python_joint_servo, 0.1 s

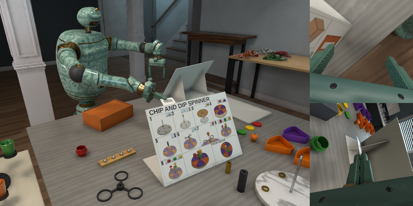R joints 87 46 -97 87 11 -53 34, 735 -301 177, 96 -8 -28, 25 -23 94, 0. L joints 91 24 -73 83 125 -127 8, 557 122 182, -1 0 -100, -100 6 1, 100. Torso joints 273. Base. Camera 1037 -1359 617, -29 87 -39, 95 32 -1
right.servo_j([1.515, 0.810, -1.690, 1.516, 0.197, -0.917, 0.595])
right.gripper.move(0.000)
left.servo_j([1.580, 0.420, -1.282, 1.447, 2.180, -2.211, 0.140])
left.gripper.move(0.100)
torso.move(0.273)
base.move(0.000, 0.000, 0.000)

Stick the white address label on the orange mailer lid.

right.servo_j([1.516, 0.810, -1.690, 1.519, 0.199, -0.919, 0.593])
left.servo_j([1.579, 0.424, -1.281, 1.453, 2.179, -2.210, 0.141])
base.move(-0.034, -0.031, -0.100)
